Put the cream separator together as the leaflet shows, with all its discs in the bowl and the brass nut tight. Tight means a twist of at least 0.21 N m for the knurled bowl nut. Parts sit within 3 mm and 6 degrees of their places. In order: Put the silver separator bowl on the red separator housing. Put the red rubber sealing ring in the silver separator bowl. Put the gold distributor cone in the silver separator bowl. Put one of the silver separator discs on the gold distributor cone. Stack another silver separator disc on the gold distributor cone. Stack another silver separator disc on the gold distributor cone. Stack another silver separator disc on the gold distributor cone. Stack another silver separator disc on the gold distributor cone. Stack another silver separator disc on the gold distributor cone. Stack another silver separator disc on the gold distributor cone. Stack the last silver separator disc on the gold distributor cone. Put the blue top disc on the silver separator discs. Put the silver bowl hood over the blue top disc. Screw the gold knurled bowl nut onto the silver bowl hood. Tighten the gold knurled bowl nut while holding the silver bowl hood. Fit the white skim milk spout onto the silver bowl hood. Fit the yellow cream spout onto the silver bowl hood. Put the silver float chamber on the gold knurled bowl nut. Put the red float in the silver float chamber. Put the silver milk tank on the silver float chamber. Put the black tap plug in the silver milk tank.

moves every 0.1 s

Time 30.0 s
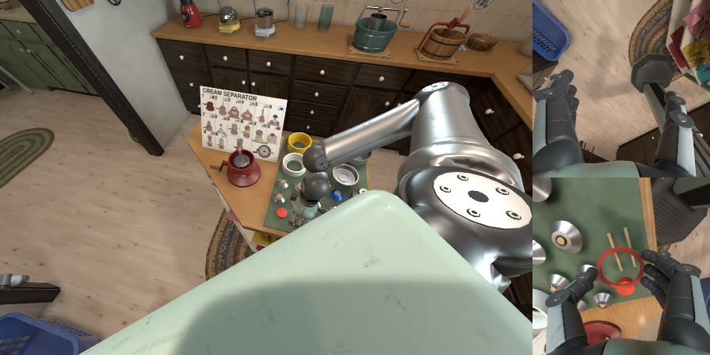C557 R534663313500600501454501411067t500456645i523537646m500541647r477537646e596561337 L369592245500600500588500548126t500576645i523426647m500426647r477426647e394484181 E471557

R469474531e474483518
R467475534e472484516
R467476534e472484514
R467476533e470477514
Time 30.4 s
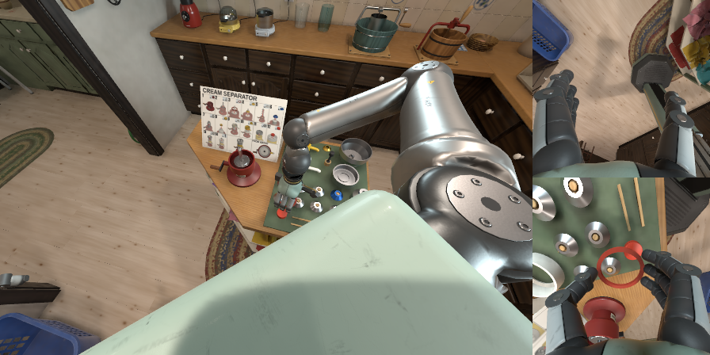C557 R520653327501600500454500411068t500456645i523537646m500541647r477537646e585554343 L369593245500600500588500547126t500576645i523426647m500426647r477426647e394484181 E471557

R468476533e471473512
R468476533e471470510
R468476533e471473508
R467476533e470480506
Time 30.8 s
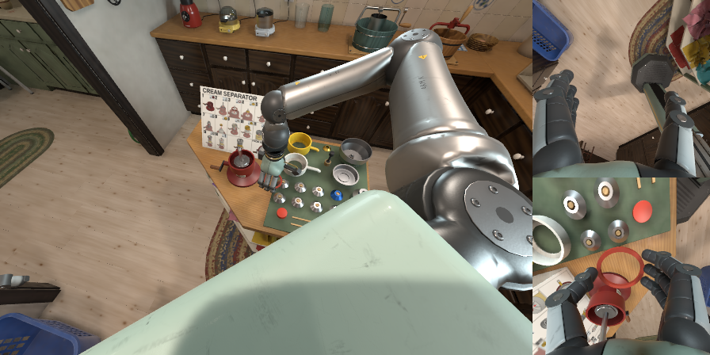C557 R506642342500600500454500411068t500456645i523537646m500541647r477537646e572542348 L369593245500600500588500547126t500576645i523426647m500426647r477426647e394484181 E471557

R467475533e468477504
R468476533e466476502
R467477534
R467482534
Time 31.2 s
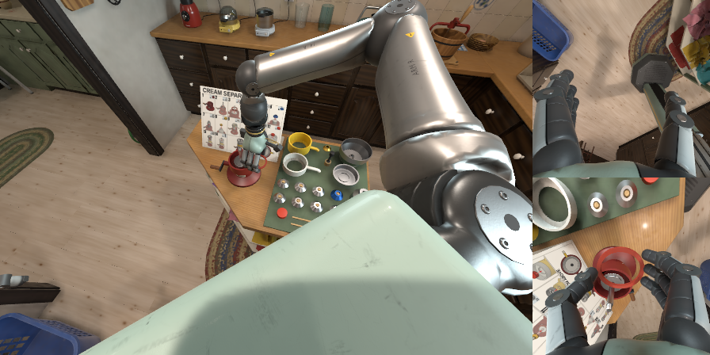C557 R491632357500600500454500411068t500456645i523537646m500541647r477537646e558532349 L369592245500600500588500547126t500576645i523426647m500426647r477426647e395484181 E471557

R467488534
R467495534
R471501529
R480507521
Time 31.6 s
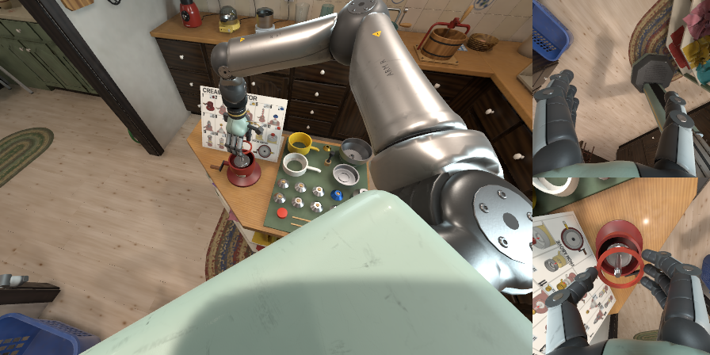C557 R477629371501600499454500411068t500456645i523537646m500541647r477537646e542532349 L369592245500600500588500547126t500576645i523426647m500426647r477426647e395483181 E471557

R490508512
R498504504
hold
R502499499
